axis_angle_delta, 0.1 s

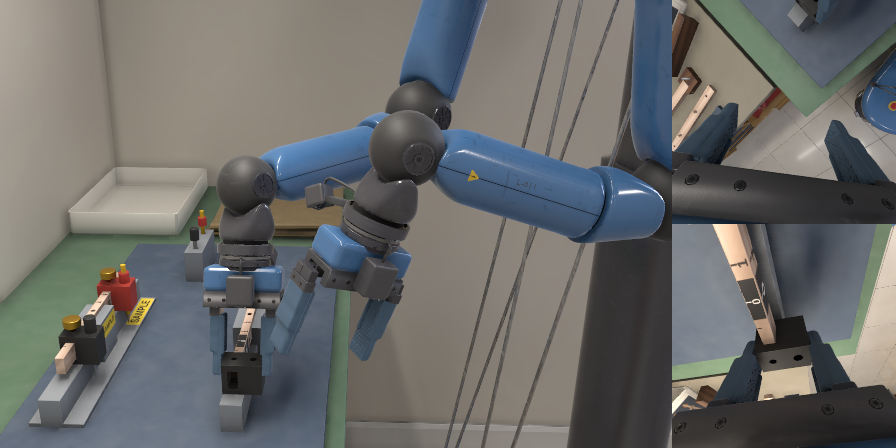R 491 81 90, 9 32 -94, -97 25 -1, 50. L 416 217 189, 38 0 -93, -88 -30 -36, 94. Base. Camera 562 908 597, -21 -91 -36, -98 22 0

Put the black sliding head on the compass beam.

right position: -0.3 -0.9 0.0; rotation: -0.75 0.66 0.10 0.1; gripper: 4.0
left position: 0.0 0.0 0.0
base: 0.0 0.0 0.0
